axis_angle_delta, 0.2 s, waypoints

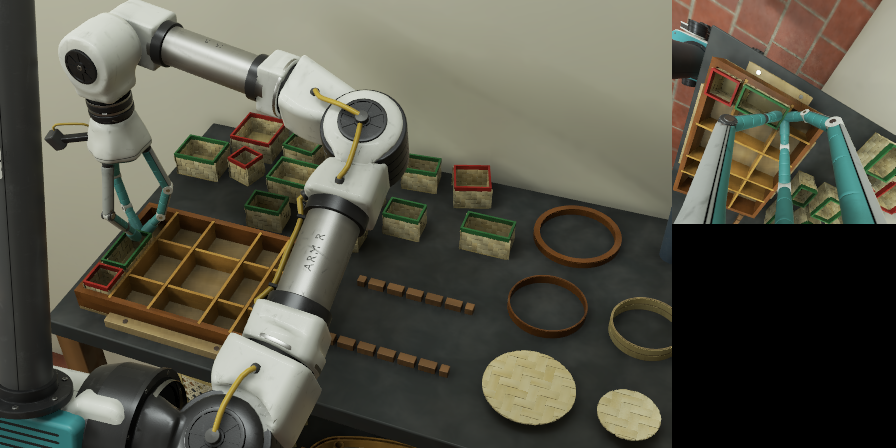R 501 96 48, -2 0 -100, 99 -11 -2, 2, tips 0 -9 199, 5 4 199, -5 4 199. Base. Camera -355 -498 920, 71 24 -66, 29 -96 -4

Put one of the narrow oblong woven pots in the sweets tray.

position: 0.0 0.0 0.3; gripper: 0.4; thumb: 0.0 -0.2 -0.1; index: 0.1 0.1 -0.1; middle: -0.1 0.1 -0.1
base: 0.0 0.0 0.0
